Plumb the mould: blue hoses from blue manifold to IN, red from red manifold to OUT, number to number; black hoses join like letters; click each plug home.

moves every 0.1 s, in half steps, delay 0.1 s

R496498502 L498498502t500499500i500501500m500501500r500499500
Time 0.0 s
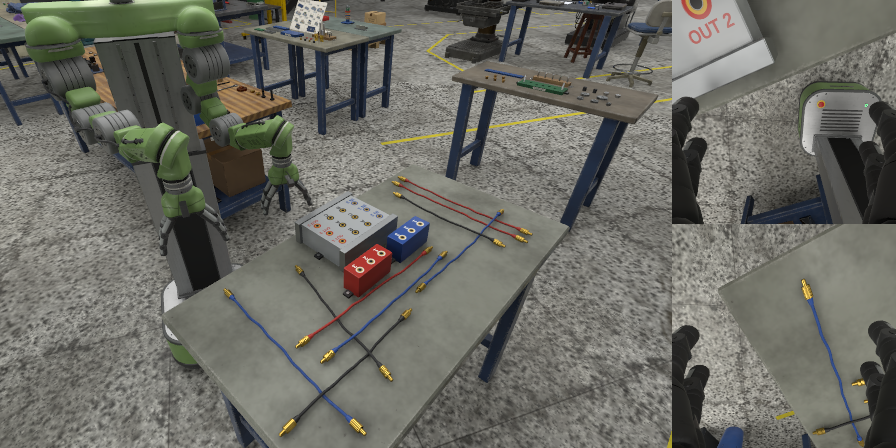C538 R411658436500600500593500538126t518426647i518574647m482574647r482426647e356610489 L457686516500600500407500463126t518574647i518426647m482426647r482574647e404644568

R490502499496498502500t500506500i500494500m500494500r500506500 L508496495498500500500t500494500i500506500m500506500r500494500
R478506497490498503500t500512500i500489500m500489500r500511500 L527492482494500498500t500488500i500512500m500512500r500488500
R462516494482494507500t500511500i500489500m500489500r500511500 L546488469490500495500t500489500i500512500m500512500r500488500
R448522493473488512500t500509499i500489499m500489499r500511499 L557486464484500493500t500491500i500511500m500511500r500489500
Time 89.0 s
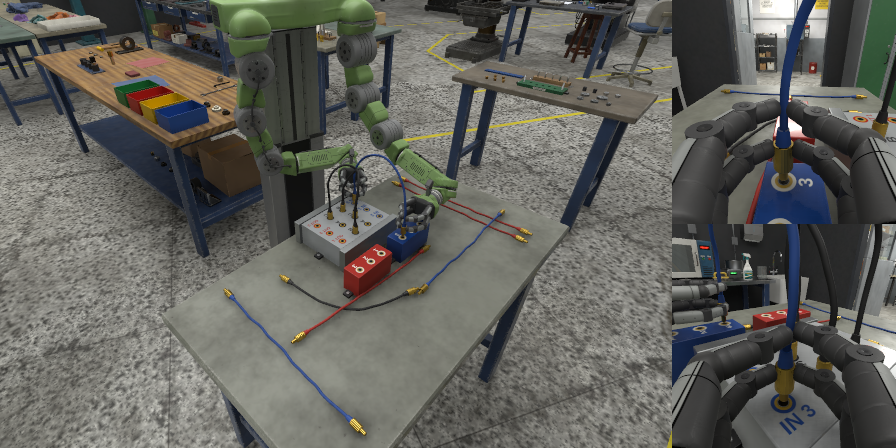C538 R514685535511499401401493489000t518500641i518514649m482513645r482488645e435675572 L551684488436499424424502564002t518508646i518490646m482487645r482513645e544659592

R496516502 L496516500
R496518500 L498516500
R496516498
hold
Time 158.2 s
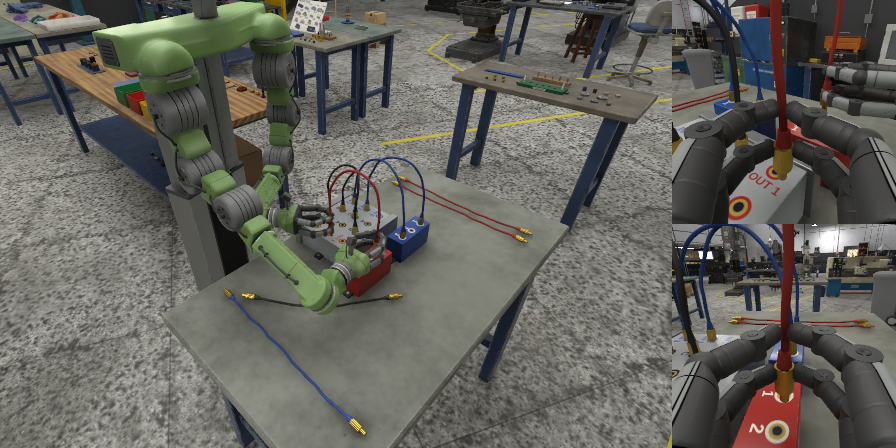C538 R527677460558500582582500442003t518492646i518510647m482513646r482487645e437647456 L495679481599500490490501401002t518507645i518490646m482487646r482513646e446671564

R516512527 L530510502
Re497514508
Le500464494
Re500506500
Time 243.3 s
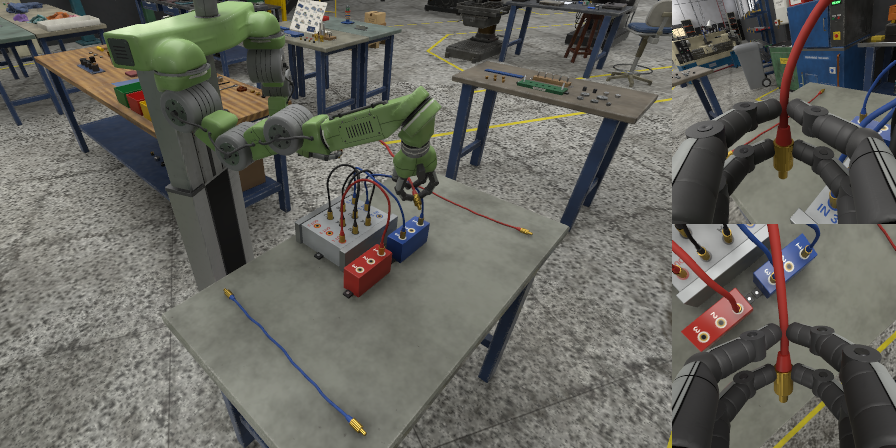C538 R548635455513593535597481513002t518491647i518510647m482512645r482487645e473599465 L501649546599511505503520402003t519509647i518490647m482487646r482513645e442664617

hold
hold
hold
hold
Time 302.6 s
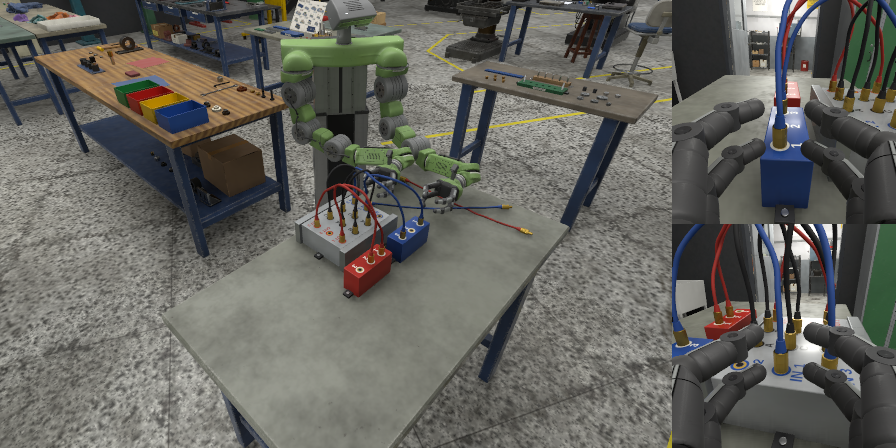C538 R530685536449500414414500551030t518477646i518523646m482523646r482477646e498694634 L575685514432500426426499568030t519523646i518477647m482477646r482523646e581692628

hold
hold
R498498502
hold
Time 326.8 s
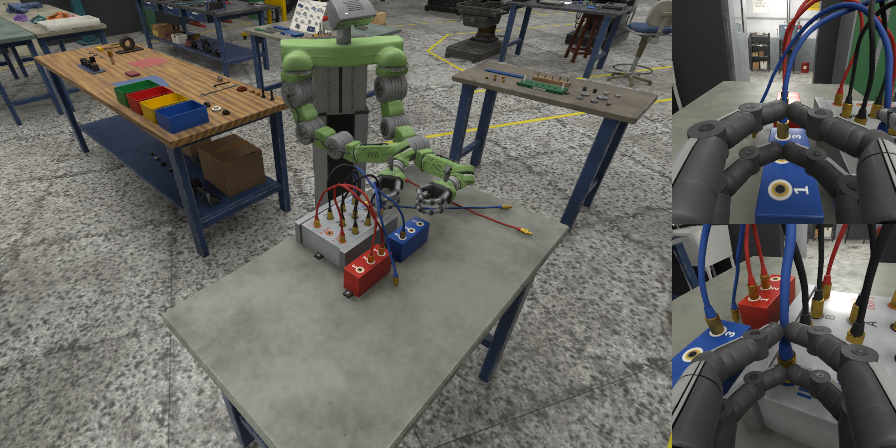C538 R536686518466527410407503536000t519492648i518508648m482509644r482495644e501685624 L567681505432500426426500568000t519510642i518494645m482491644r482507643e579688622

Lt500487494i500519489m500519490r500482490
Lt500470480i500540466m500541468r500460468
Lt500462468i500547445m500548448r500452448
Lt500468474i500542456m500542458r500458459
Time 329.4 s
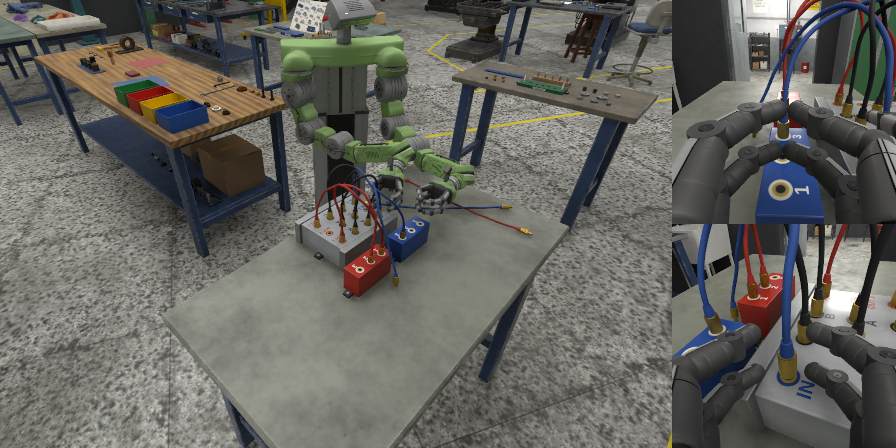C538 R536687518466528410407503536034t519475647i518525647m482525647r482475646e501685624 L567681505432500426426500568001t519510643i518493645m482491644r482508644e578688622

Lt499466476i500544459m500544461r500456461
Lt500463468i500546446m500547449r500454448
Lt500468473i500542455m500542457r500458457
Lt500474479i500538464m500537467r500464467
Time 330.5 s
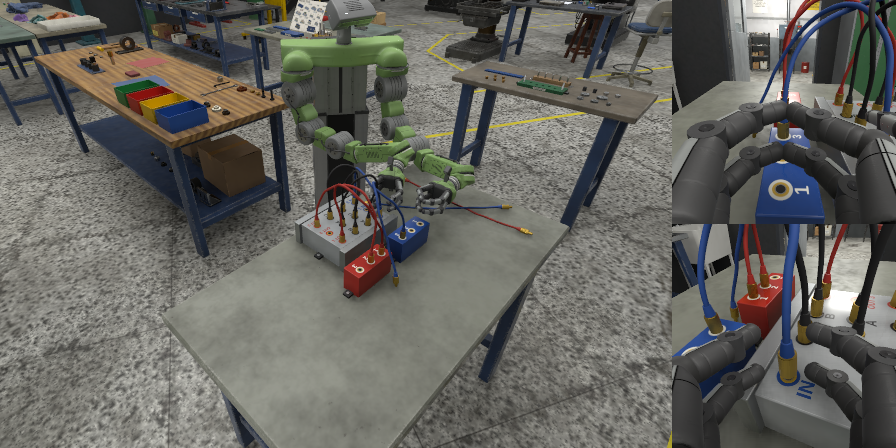C538 R536687518466528410407503536034t519475647i518525647m482525647r482475646e501685624 L567681505432500426426500568000t518509642i518495645m482492643r482506643e578688622

Lm500497502r500503502
Lt500484492i500524485m500523486r500477486
Lt500467478i500543460m500543463r500457463
Lt500462468i500546445m500547448r500453448
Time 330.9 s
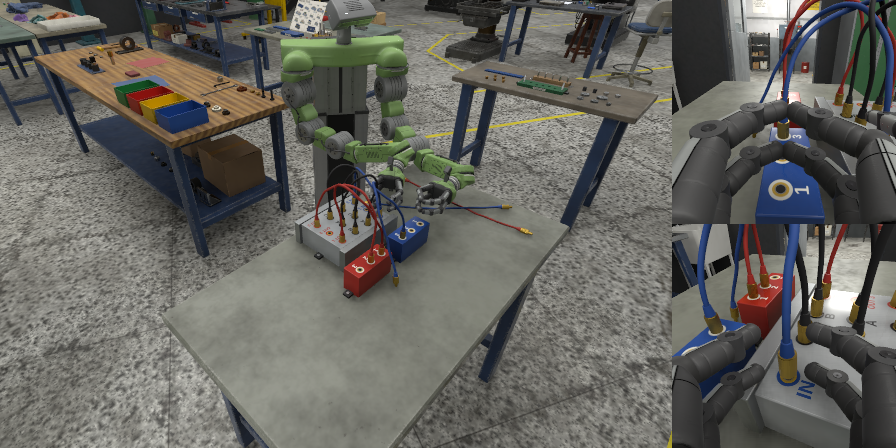C538 R536687518466528410407503536034t519475647i518525647m482525647r482475646e501685624 L567681505432500426426500568000t518507642i518497644m482494642r482505642e578688622

Lt500469475i500541456m500542459r500459459
Lt500475481i500537466m500536469r500465469
Lt500482488i500531475m500529478r500471478
Lt500488492i500524482m500522485r500479485
Lt500494496i500517490m500515492r500486492
Lt500499500i500508497m500507498r500494498
Lt500505502i500498502m500497502r500503502
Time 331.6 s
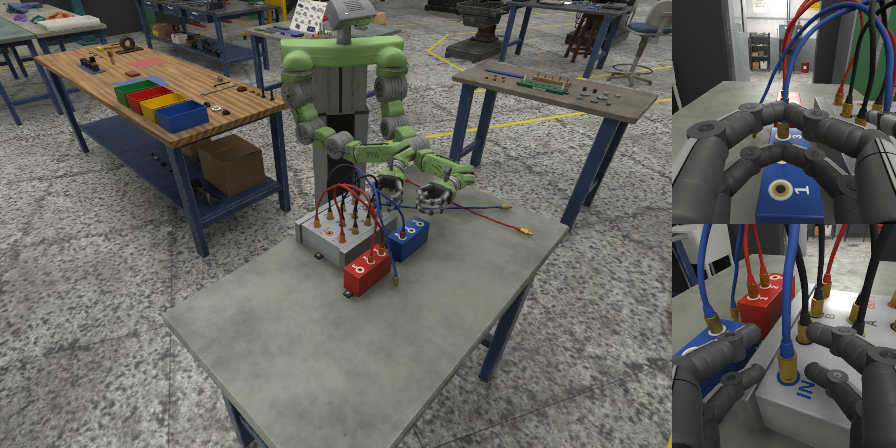C538 R536687518466528410407503536034t519475647i518525647m482525647r482475646e501685624 L567681505432500426426500568000t518506640i518496643m482494641r482504641e578688622

Lt500506503i500496503m500495503r500505503
hold
Lt500493498i500510495m500510496r500490496
Lt500474486i500535474m500535476r500466476
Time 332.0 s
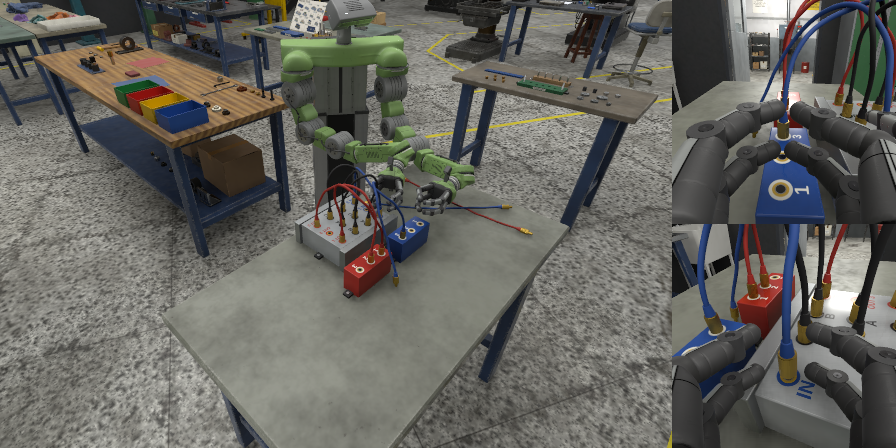C538 R536687518466528410407503536034t519475647i518525647m482525647r482475646e501685624 L567681505432500426426500568000t518510643i518494645m482491644r482507643e578688622

Lt500462471i500547449m500548452r500452452
Lr500455453
Lt500472478i500540461m500540464r500461464
Lt501478484i500535470m500534472r500467473
Lt501484489i500529478m500527480r500474481
Lt500490493i500521486m500520487r500482488
Lt500496497i500512493m500511494r500490494
Lt500502500i500503499m500502499r500499499
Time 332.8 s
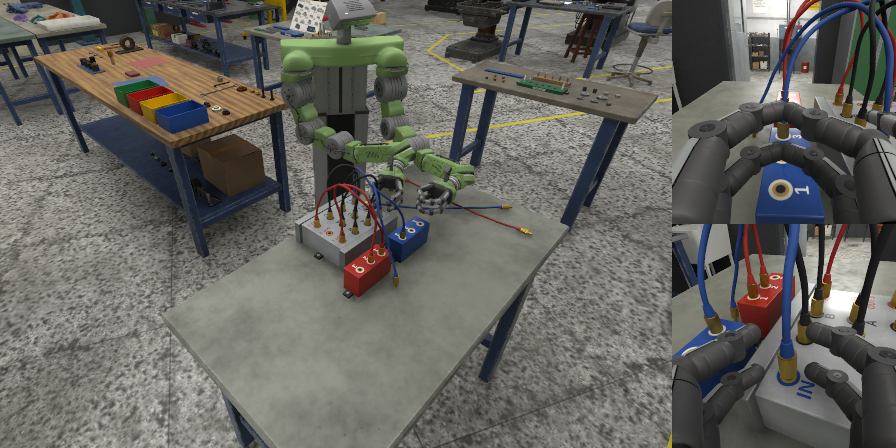C538 R536687518466528410407503536034t519475647i518525647m482525647r482475646e501685624 L567681505432500426426500568000t518505641i518496643m482494642r482504641e578688622

Lt500506503i500495503m500495503r500505503
Lr500505503
Lt500503502i500497502m500497502
Lt500485493i500521487m500521488r500480488
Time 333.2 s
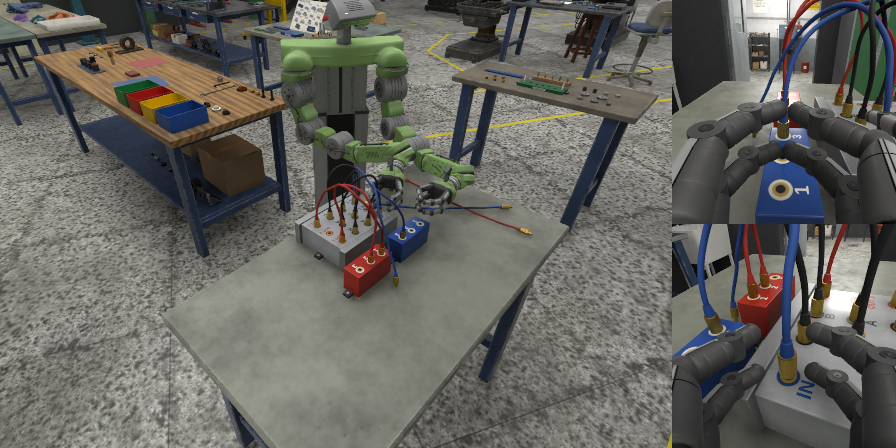C538 R536687518466528410407503536034t519475647i518525647m482525647r482475646e501685624 L567681505432500426426500568003t518512643i518492646m482490645r482508644e578688622

Lt500468479i500542464m500542466r500459466
Lt500462468i500547446m500547448r500453448
Lt500469475i500542457m500542459r500459459
Lt500475481i500537466m500536469r500465469
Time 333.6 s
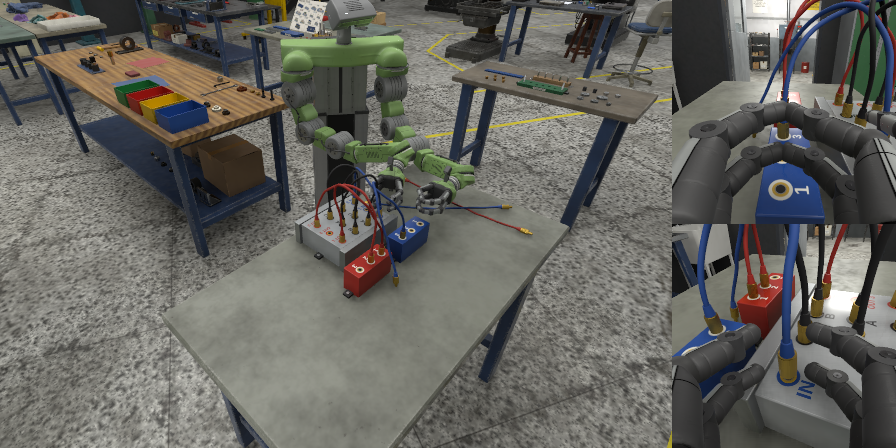C538 R536687518466528410407503536034t519475647i518525647m482525647r482475646e501685624 L567681505432500426426500568000t518505641i518497643m482495641r482504641e578688622

Lt500482487i500531475m500529478r500471478
Lt500487492i500524483m500522485r500478486
Rt500504500i500496500m500496500r500504500 Lt500493495i500516490m500515491r500486492
R496498500496500502500t500510497i500487496m500487496r500513496 Lt500499499i500507497m500507497r500495498
R496498498494500504500t500501500i500499500m500499500r500500501 Lt500504502i500498502m500498502r500503502
R494500498492500505500t500506498i500492498m500491498r500508498 Lt500505503i500495503m500495503r500505503
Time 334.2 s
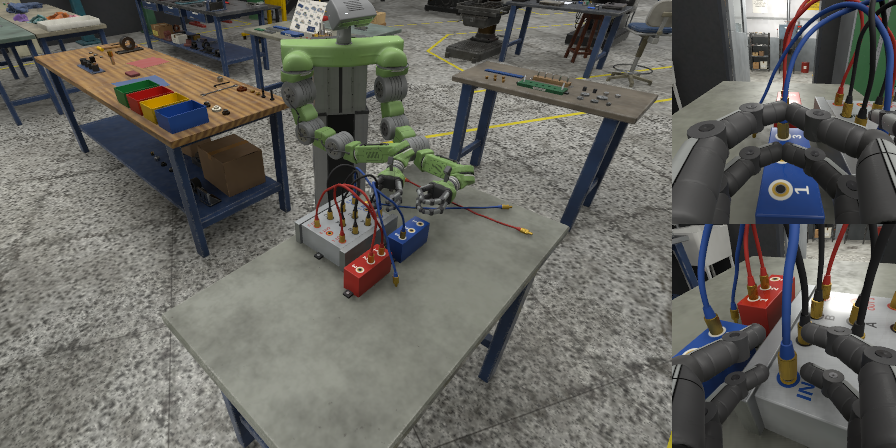C538 R536687517466526410407503536021t519481646i518518645m482518645r482482645e501685624 L567681505432500426426500568000t518508641i518496643m482493642r482505641e578688622

R494498496489502507500t500498501i500504502m500504502r500496502
R492500493488502507500t500499501 Lt501488495i500517490m500517491r500483491
R494500494486500507500 Lt501470481i500540467m500540469r500461469
R494500496488500505500 Lt500462468i500547446m500548448r500453449
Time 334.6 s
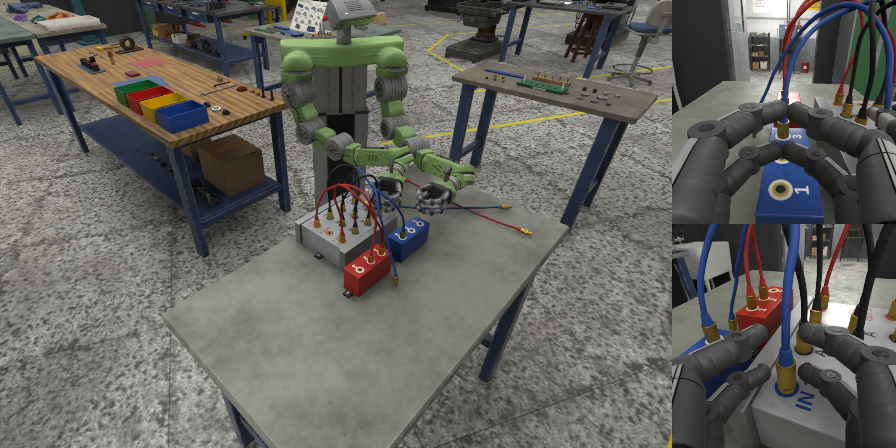C538 R535686515464516408407501537025t519480647i518521646m482520647r482480646e500688624 L567681505432500426426500568000t519507642i518497643m482494642r482504641e578688622

R494500498490500505500 Lt500468473i500543455m500543457r500458457
R494498498492500503500 Lt500474480i500538465m500538467r500464468
R496500500496500504500 Lt500481486i500532474m500531476r500471477
Lt500487491i500525481m500524483r500478484
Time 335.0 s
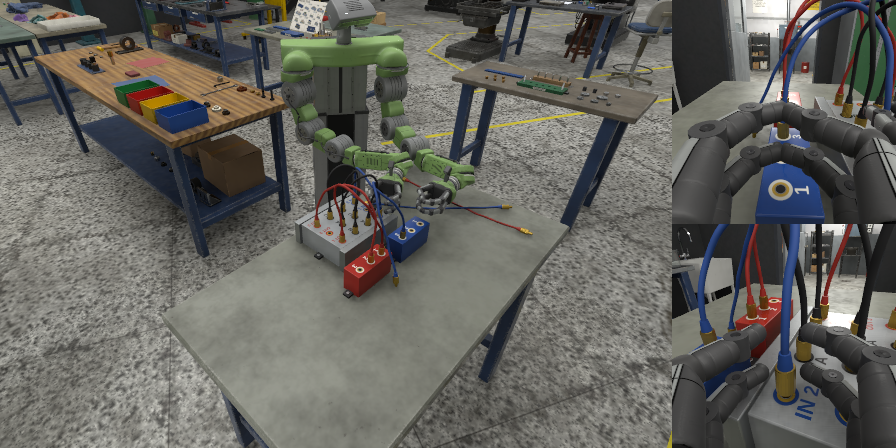C538 R535687515464510407407500537026t519479647i518521647m482521647r482479647e500689624 L567681505432500426426500568000t519504640i518496643m482494642r482503640e578688622

R498498502 Lt500493495i500518489m500517490r500485491
Lt500498499i500509496m500508496r500493497
Lt500503502i500500502m500499501r500501502
Lt500505503i500495504m500495503r500505504
Lr500505503
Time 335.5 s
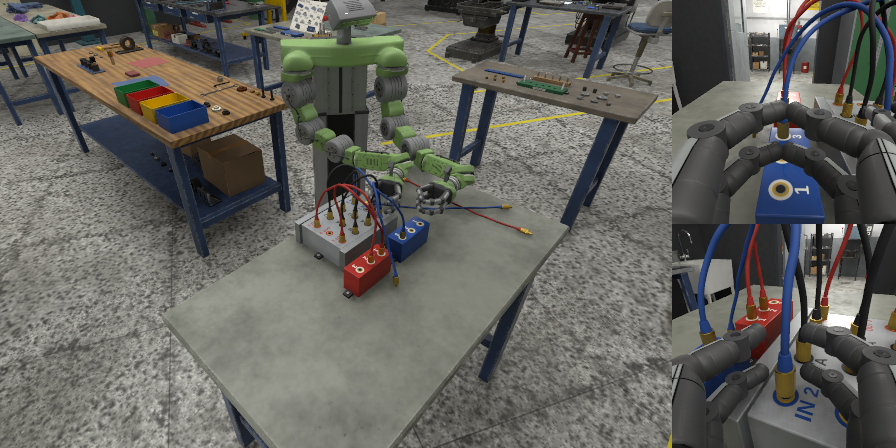C538 R535687515464510407407500537026t519479647i518521647m482521647r482479647e500689624 L567681505432500426426500568000t518509642i518495644m482492643r482505642e578688622

Lt500496499i500507497m500506498r500495498
Lt500476487i500533476m500532478r500469478
Lt500463472i500547451m500547454r500454454
Lt500464471i500545450m500545453r500456453
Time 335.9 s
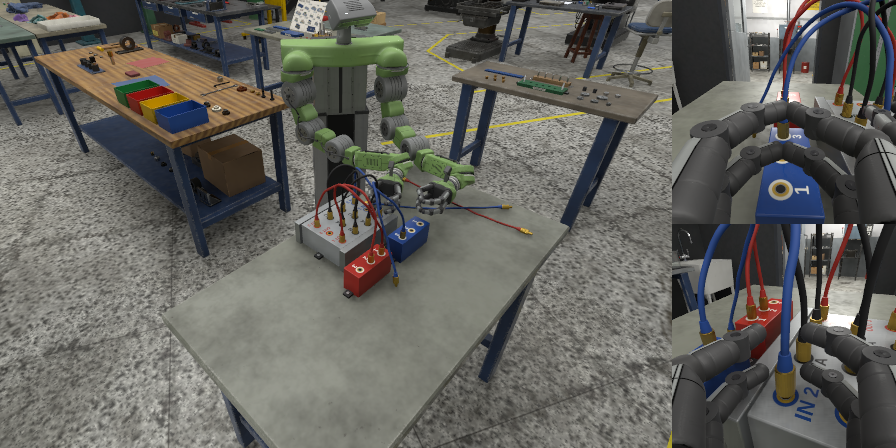C538 R535687515464510407407500537026t519479647i518521647m482521647r482479647e500689624 L567681505432500426426500568000t518506642i518497644m482494642r482504642e578688622

Lt500471477i500541460m500539464r500461464
Lt500478483i500536469m500533473r500468473
Lt500484489i500529477m500526481r500474481
Lt500490493i500522485m500519488r500482488
Lt500496497i500513492m500511494r500489494
Lt500501501i500504499m500503500r500498500
Lt500506503i500495503m500495504r500505504
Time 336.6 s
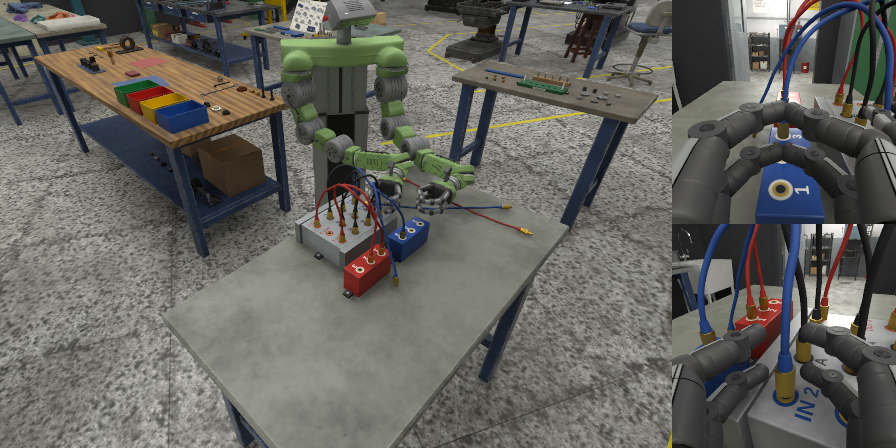C538 R535687515464510407407500537026t519479647i518521647m482521647r482479647e500689624 L567681505432500426426500568000t518506640i518496643m482494641r482504641e578688622

Lr500505503
Rt500504500i500496500m500496500r500504500 Li500497502m500497502
Rt500505500i500495500m500495500r500505500 Lt500489495i500516491m500516491r500484491
Rt500505500i500495500m500495500r500505500 Lt500471482i500539468m500539470r500462470
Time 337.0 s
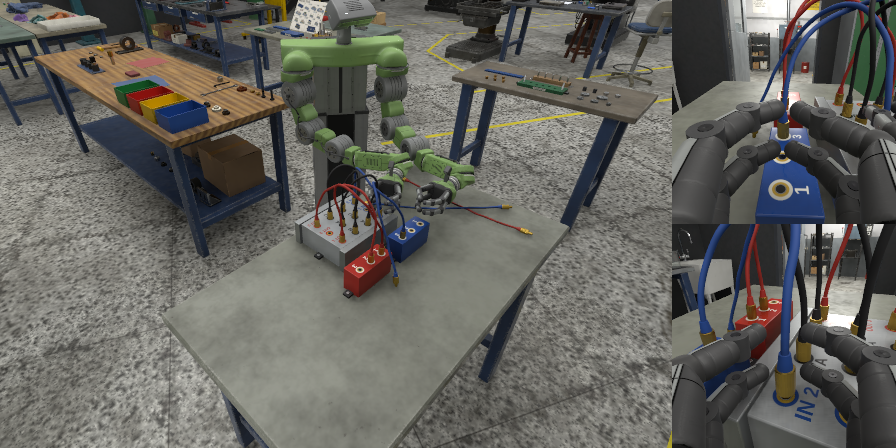C538 R535687515464510407407500537025t519480647i518521647m482521647r482479647e500689624 L567681505432500426426500568003t518512643i518492646m482490645r482509644e578688622

Rt500505500i500495500m500495500r500505500 Lt500460468i500548445m500548448r500452448
Rt500505500i500495500m500495500r500505500 Lt500466473i500543453m500543456r500457456
Rt500505500i500495500m500499500r500505500 Lt500473479i500539463m500538466r500463467
Rt500505500i500495500r500500499 Lt500479485i500534472m500532475r500470476
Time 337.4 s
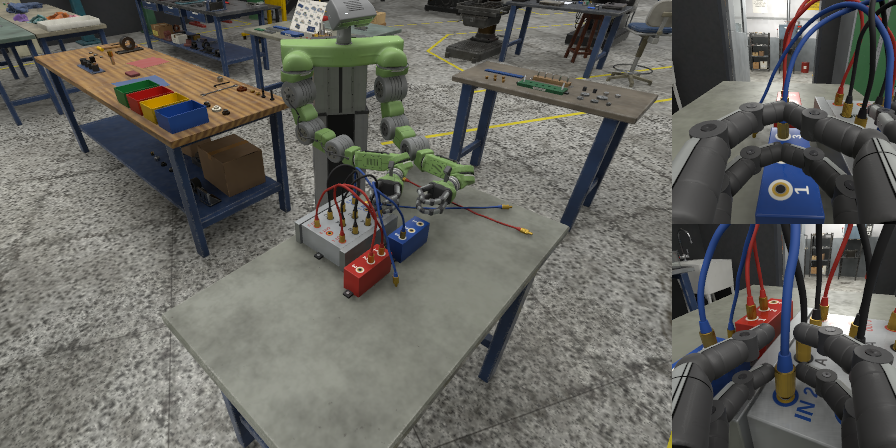C538 R535687515464510407407500537010t519487647i518514647m482516647r482485647e500689624 L567681505432500426426500568000t518504640i518496643m482494641r482503640e578688622

Rt500505500i500495500r500500499 Lt500485490i500527480m500525482r500477483
Rt500505500i500494500m500499499 Lt500491495i500519488m500517489r500484490
Rt500506499i500493499 Lt500498498i500511494m500509495r500492496
Rt500507499i500492499 Lt500503501i500501500m500500501r500501501
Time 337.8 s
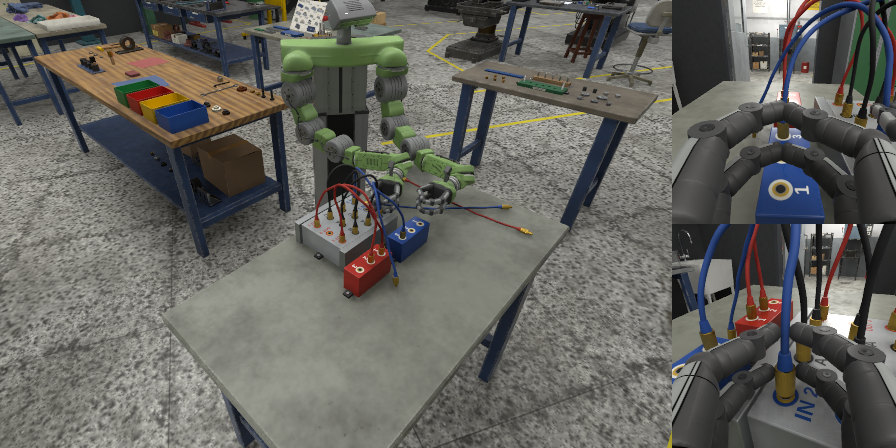C538 R535687515464510407407500537005t519491648i518512648m482517647r482484647e500689624 L567681505432500426426500568000t518506641i518496643m482494641r482504641e578688622

Rt500515493i500479490m500481492r500518493 Lt500506503i500496503m500495503r500506504
Rt500532479i500456469m500458473r500541474 Lm500496503
Rt500544462i500443442m500444449r500554450 Lt500501501i500500501m500500501r500500501
Rt500546459i500442437m500444445r500554446 Lt500480489i500527481m500528482r500473482
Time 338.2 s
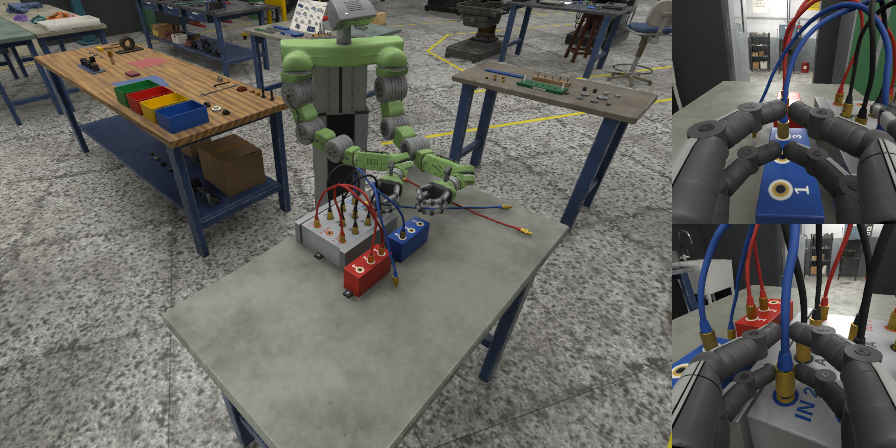C538 R535687515464510407407500537003t518492648i518511648m482514646r482487646e500689624 L567681505432500426426500568003t518511643i518493646m482490644r482509644e578688622

Ri500442438 Lt500465475i500545456m500546459r500455459
Rt500545461m500444446r500553448 Lt500464469i500545447m500546450r500455450
Lt500470476i500540459m500540461r500460462
Rt500545462i500443440 Lt500477483i500535469m500535471r500467472
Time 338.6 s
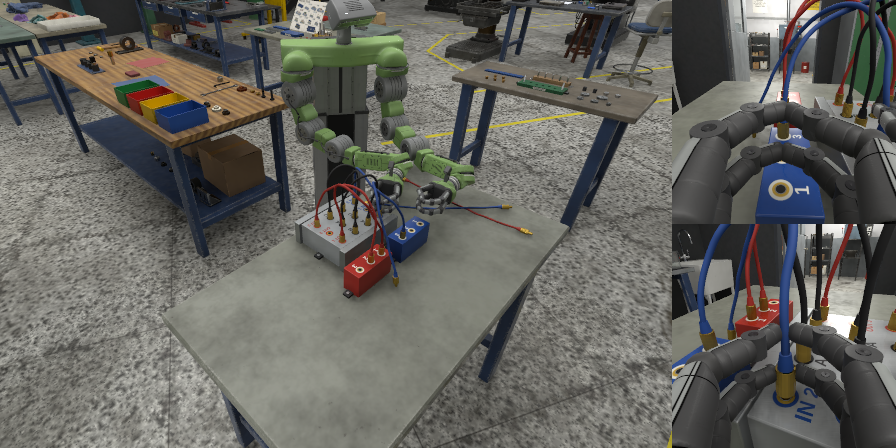C538 R535687515464510407407500537003t518492646i518511647m482514646r482488645e500689624 L567681505432500426426500568000t518505640i518497643m482495641r482503640e578688622

Lt500483489i500529477m500528479r500473480
Lt500489493i500522484m500521486r500480487
Lt500495497i500515492m500513493r500488494
Lt500500501i500506498m500505498r500496499
Lt500506503i500496503m500496503r500505503
Lt500505503i500496503m500496503r500505503
hold
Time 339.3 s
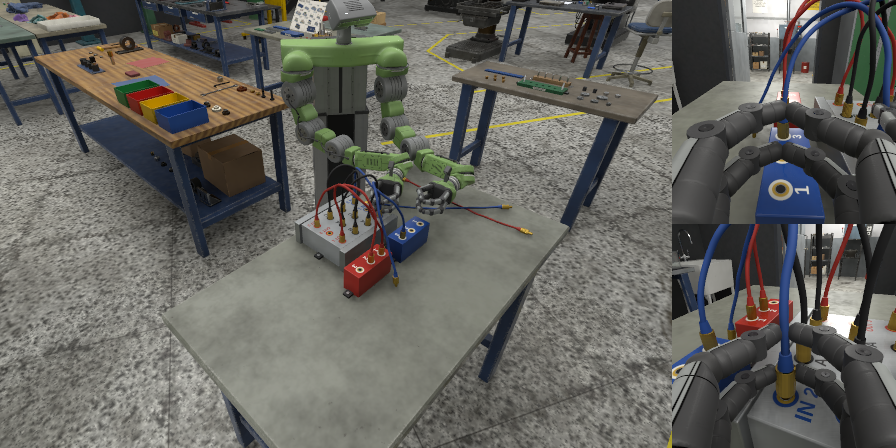C538 R535687515464510407407500537003t518492646i518511647m482514646r482488645e500689624 L567681505432500426426500568000t518508642i518495644m482492643r482505642e578688622

Lt500491496i500513493m500513493r500488494
Lt500473484i500537471m500537473r500464474
Lt500461469i500548447m500547450r500453450
Lt500465472i500545451m500544454r500456454
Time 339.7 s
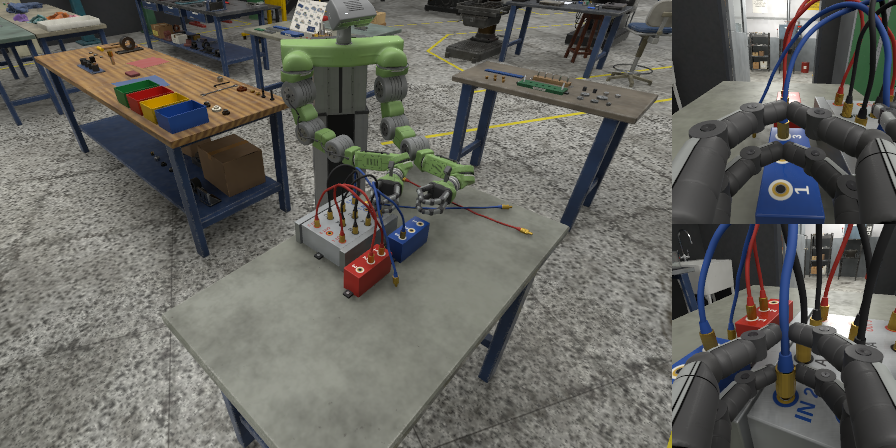C538 R535687515464510407407500537003t518492646i518511647m482514646r482488645e500689624 L567681505432500426426500568000t518507641i518497643m482494642r482504642e578688622

Lt500472478i500541461m500539464r500461464
Lt500478484i500536469m500533473r500468473
Lt500484489i500529478m500527481r500474481
R498500504496500502500 Lt500490493i500522486m500519488r500482488
R500502506492500503500 Lt500496497i500513492m500511494r500489494
R500502506490500505500 Lt500501500i500504498m500503499r500498499
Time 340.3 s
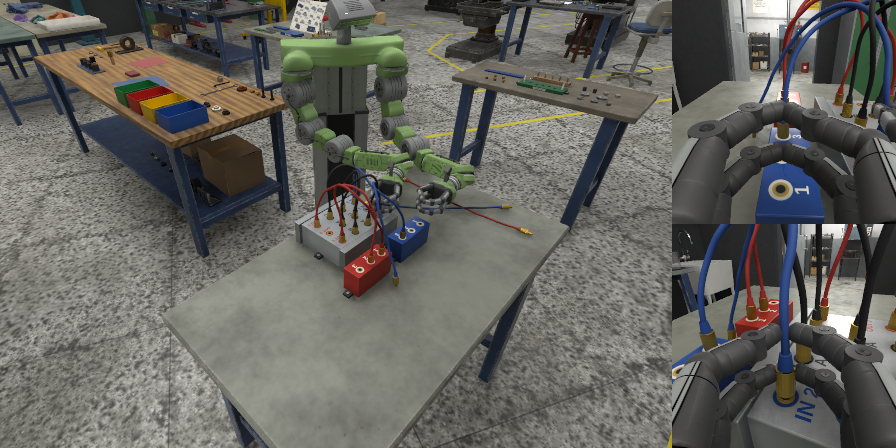C538 R535687515464509407407500537003t518492646i518511647m482514646r482488645e500690624 L567681505432500426426500568000t518505640i518496643m482494641r482504641e578688622

R500504506489500507500 Lt500506503i500495503m500495503r500505503
R500504506492500505500 Li500496503r500505503
hold
Lt500489495i500516491m500516492r500485492
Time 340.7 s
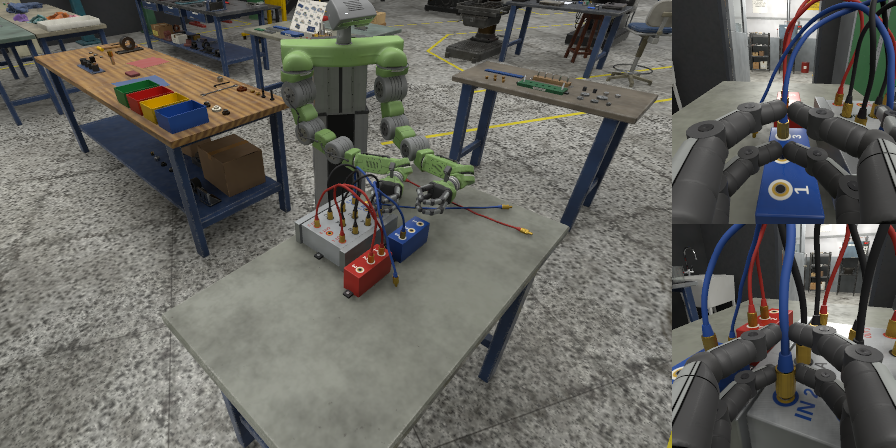C538 R535687516463500407407499537003t518492646i518511647m482514646r482488645e500692625 L567681505432500426426500568003t518511643i518493646m482490644r482508644e578688622

Lt500471482i500539468m500539471r500462471
Lt500460468i500548445m500548448r500452448
Lt500467474i500543455m500543457r500457458
R498510502 Lt500473480i500539465m500537467r500463468
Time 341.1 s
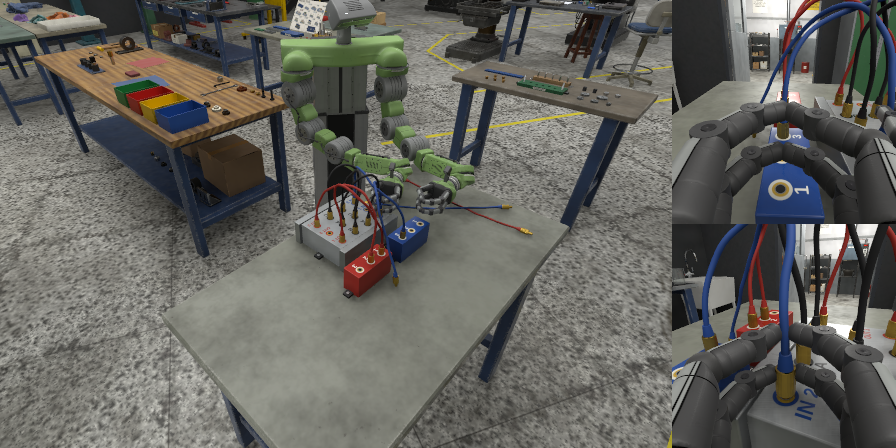C538 R535687516463500407407499537003t518492646i518511647m482514646r482488645e500692625 L567681505432500426426500568000t518505641i518497643m482495642r482504641e578688622

R498522500502500500500 Lt500480485i500533473m500531475r500470476
R496534498504500498500 Lt500485490i500526481m500524483r500477484
R496544498506500498500 Lt500492495i500518489m500516490r500485491
R496546496 Lt500498498i500509495m500508496r500493496
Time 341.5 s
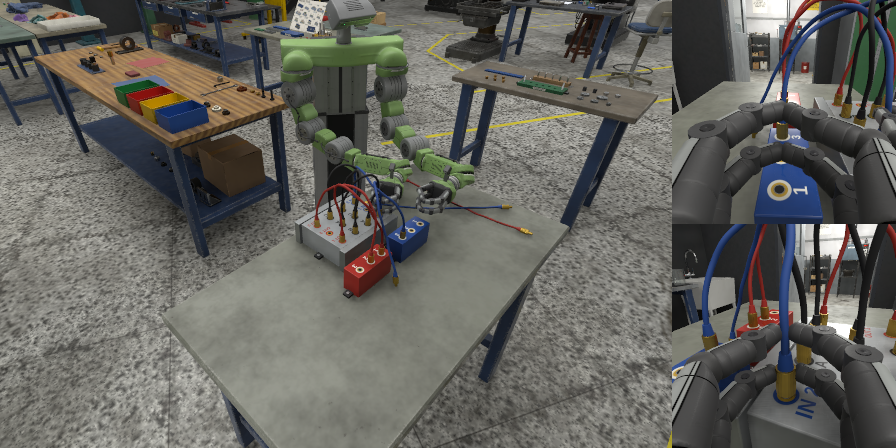C538 R535688515463500407407500537003t518492646i518511647m482514646r482488645e500692624 L567680506432500426426500568000t518505640i518496643m482494642r482504641e579688622

R496538494 Lt500504502i500500501m500500501r500501502
Lt500506503i500496503m500495503r500505503
R496538496508500501500r500553449 Li500496503
R498528498506500500500 Lt500494498i500509495m500508496r500493496
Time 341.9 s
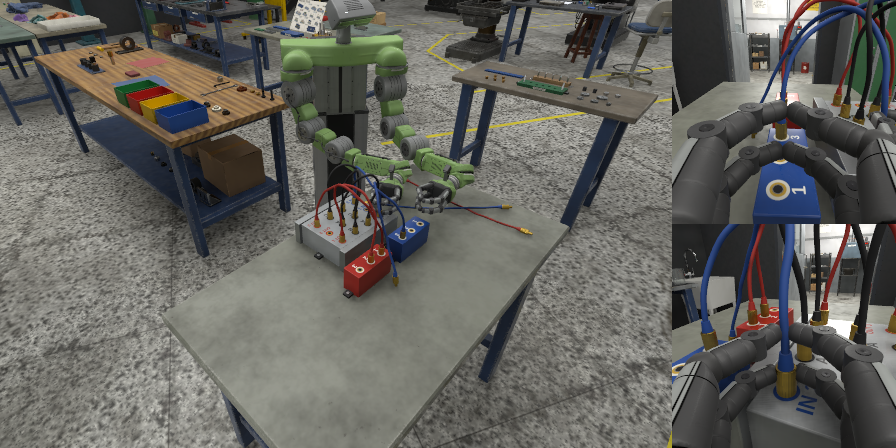C538 R535688515464500407407500536003t518492646i518511647m482514646r482488645e500692624 L567680506432500426426500568000t518510642i518495645m482492643r482506643e579688622

R498512502502500502500 Lt500474485i500534474m500533476r500468476
R498502504500500504500 Lt500461471i500547450m500547453r500454453
R498496504 Lt500465471
R498494506 Lt500471477i500540461m500539465r500462466
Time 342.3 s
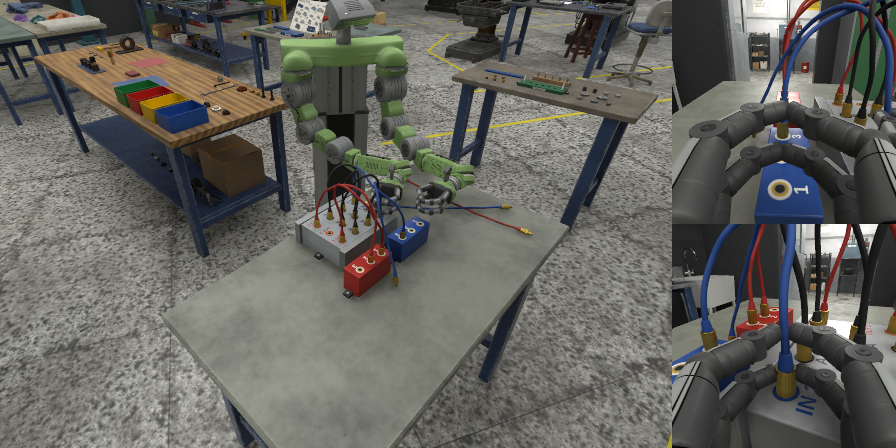C538 R535688515463500407407498537003t518492646i518511647m482514646r482488645e500692625 L567681505432500426426500568000t518505641i518497643m482494641r482503640e579688622

R498494506498500500500 Lt500478483i500535470m500533474r500469475
R498496504 Lt500484489i500528479m500526482r500476483
Lt500490494i500521487m500519489r500483490
Lt500496497i500512494m500511495r500491496
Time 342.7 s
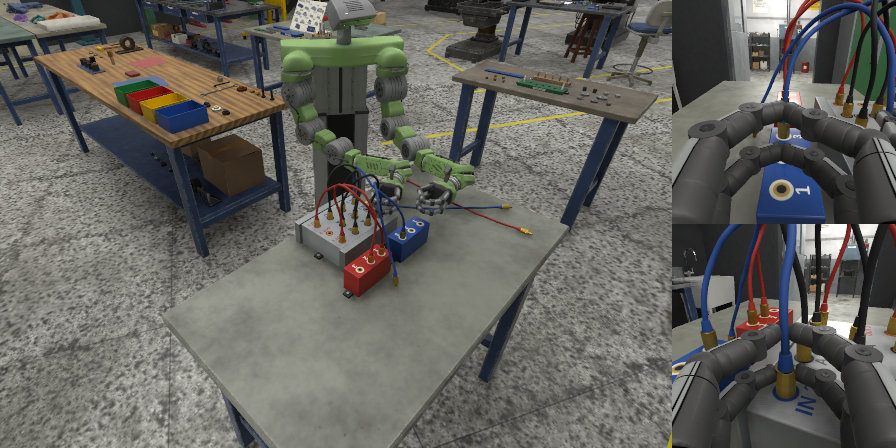C538 R535688515463500407407498537003t518492646i518511647m482514646r482488645e500692625 L567681505432500426426500568000t518505641i518496643m482494641r482503640e578688622

Lt500501500i500503499m500502500r500499501
Lt500505502i500495503m500495503r500506504
Lt500504502r500505503
Lt500503502m500497502
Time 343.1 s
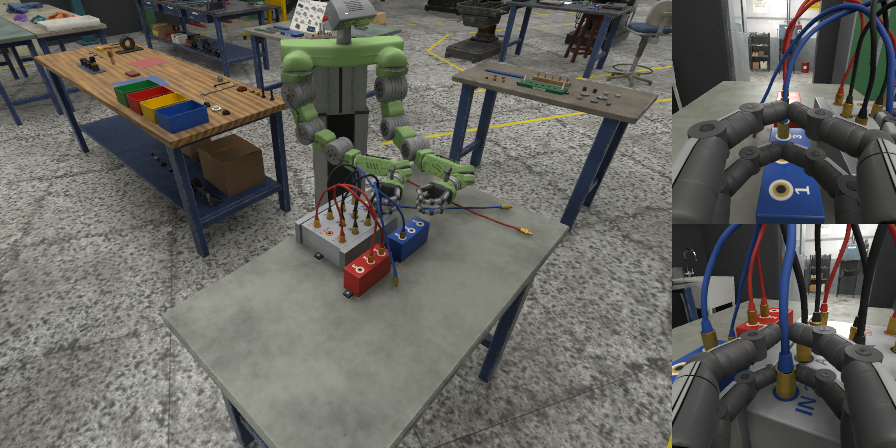C538 R535688515463500407407498537003t518492646i518511647m482514646r482488645e500692625 L567681505432500426426500568000t518510642i518494645m482491643r482507643e578688622

Lt500485493i500521487m500521488r500479488
Lt500468480i500542464m500542467r500458466
Lt500462468i500547446m500547448r500453448
Lt500469475i500541458m500542460r500459460
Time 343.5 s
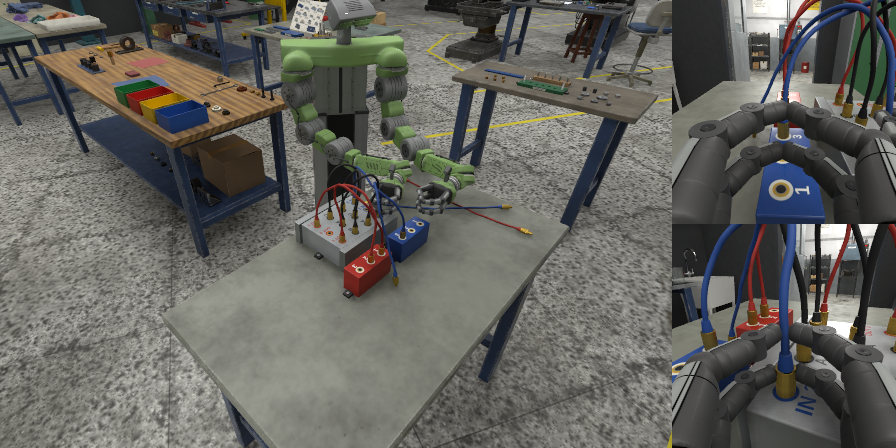C538 R535688515463500407407499537003t518492646i518511647m482514646r482488645e500692625 L567681505432500426426500568000t518506642i518497643m482494642r482504642e578688622

Lt500476481i500537467m500536470r500465470
Lt500482488i500531476m500529479r500472479
Lt500488493i500524484m500522486r500479486
Lt500494496i500515491m500514492r500487492
Lt500499500i500507497m500506498r500495498
Lt500505502i500497502m500497502r500504502
Lt500505503i500495503m500495503r500505503
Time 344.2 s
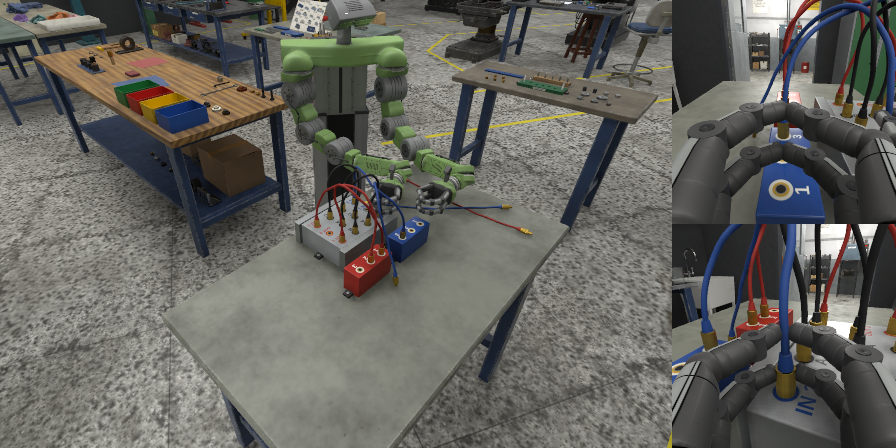C538 R535688515463500407407499537003t518492646i518511647m482514646r482488645e500692625 L567681505432500426426500568000t518507641i518496643m482494642r482505642e578688622

Li500496502
Lt500497499i500505498m500505498r500495498
Lt500477487i500531478m500531480r500469480
Lt500463473i500547454m500547457r500453457
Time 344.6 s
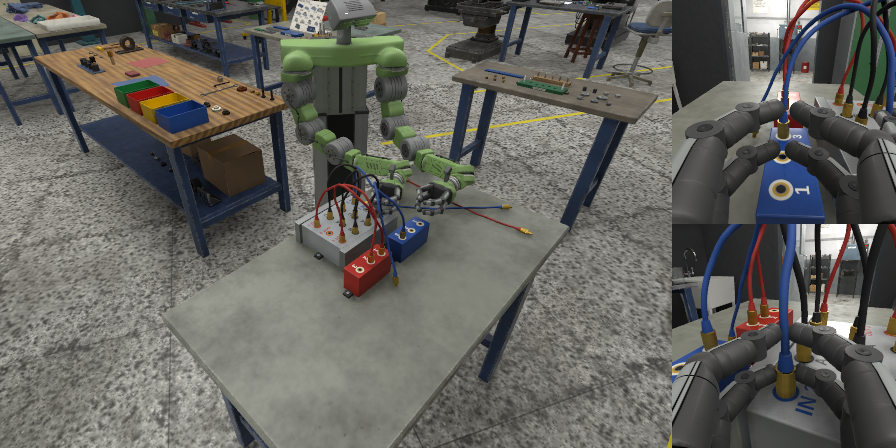C538 R535688515463500407407499537003t518492646i518511647m482514646r482488645e500692625 L567681505432500426426500568000t518509643i518495644m482492643r482506643e578688622

Lt500464470i500545450m500546452r500455452
Lt500471478i500540461m500541463r500460463
Lt500477483i500535470m500535471r500467472
Lt500483488i500529478m500528479r500474480
Lt500489493i500521486m500521487r500481488
Lt500495497i500513493m500512493r500489494
Lt500501500i500504499m500503499r500498499
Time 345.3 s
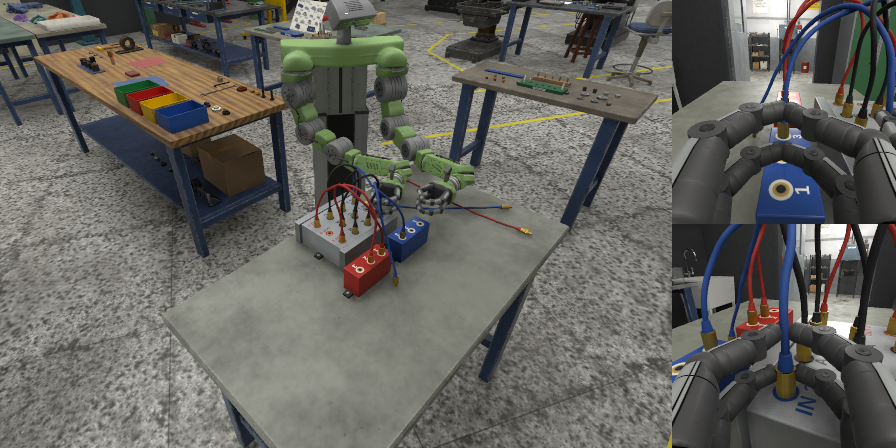C538 R535688515463500407407499537003t518492646i518511647m482514646r482488645e500692625 L567681505432500426426500568000t518506641i518496643m482494642r482504641e578689622

Lt500506503i500496503m500495503r500506503
Lr500505503
hold
Lt500482490i500525483m500525484r500475484
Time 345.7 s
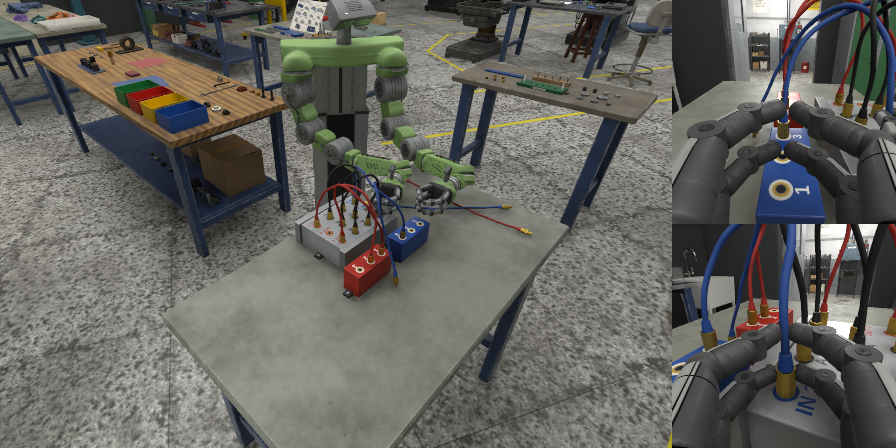C538 R535688515463500407407499537003t518492646i518511647m482514646r482488645e500692625 L567681505432500426426500568003t518512644i518493646m482490645r482509644e578689622

Lt500465476i500544459m500545461r500456461
Lt500462468i500546446m500547448r500454448
Lt500469475i500541458m500541460r500460461
Lt500476481i500536468m500535470r500466471
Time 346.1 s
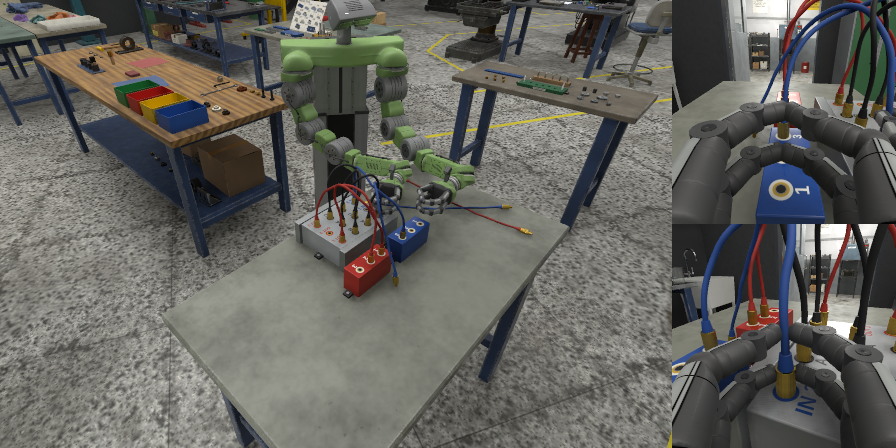C538 R535688515463500407407499537003t518492646i518511647m482514646r482488645e500692625 L567681505432500426426500568000t518505640i518496643m482495641r482503640e578689622

Lt500482487i500530476m500529478r500473479
Lt500488492i500523484m500522486r500480487
Lt500494496i500515491m500514492r500487493
Lt500499500i500506498m500506498r500495499
Lt500505503i500497503m500497503r500504503
Lt500505503i500495503m500495503r500505503
hold
Lt500491496i500512493m500513493r500488494
